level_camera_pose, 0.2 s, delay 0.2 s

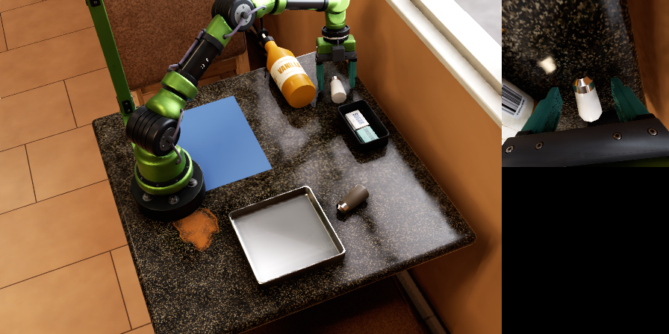R 145 1157 1241, 2 95 -31, 100 0 7, 72. Camera 1928, -5 77 64, 100 7 0
R536789560502595469600500507072

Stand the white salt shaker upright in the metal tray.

R536790560502595469600500507052
